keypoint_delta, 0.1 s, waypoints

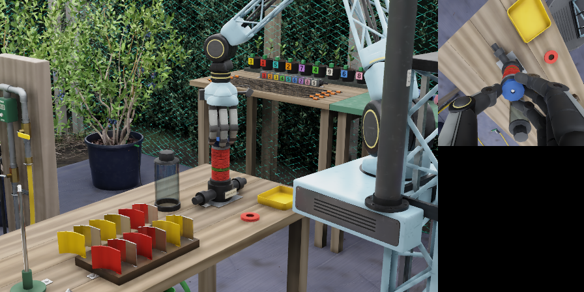R 6 542 1930, 0 100 0, 19 0 -98, 39, tips 0 -28 175, 30 15 175, 0 34 179, -30 14 174. Camera 745, 0 28 96, 100 0 0

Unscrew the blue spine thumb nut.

R500500497485500479516500522t500523491i500499500m500475493r500499500
